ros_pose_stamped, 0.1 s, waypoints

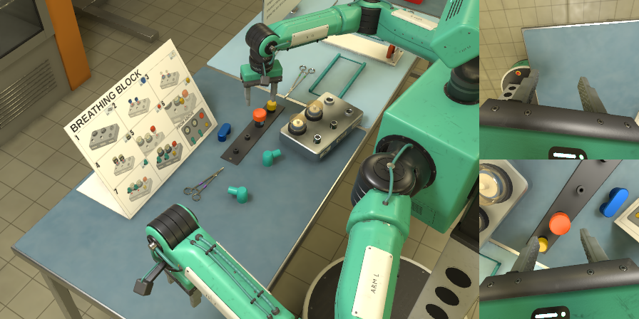R 578 18 107, 0 0 -100, 56 83 0, 65. L 274 624 182, -1 -1 -100, 100 -8 -1, 62. Base. Camera -156 938 1158, 44 -50 -75, -75 -66 0
right_pose: {position: {x: 0.5782, y: 0.0181, z: 0.1074}, orientation: {x: -0.296, y: -0.955, z: 0.001, w: 0.000}}
right_gripper: {position: 0.0648}
left_pose: {position: {x: 0.2742, y: 0.6237, z: 0.1819}, orientation: {x: -0.735, y: -0.678, z: 0.005, w: 0.001}}
left_gripper: {position: 0.0624}
base: {forward: 0.0000, left: 0.0000, turn_left: 0.000}

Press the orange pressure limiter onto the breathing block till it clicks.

right_pose: {position: {x: 0.5776, y: 0.0182, z: 0.1073}, orientation: {x: -0.304, y: -0.953, z: 0.001, w: 0.000}}
left_pose: {position: {x: 0.2740, y: 0.6238, z: 0.1812}, orientation: {x: -0.736, y: -0.676, z: 0.002, w: 0.003}}
base: {forward: -0.0001, left: 0.0000, turn_left: 0.000}
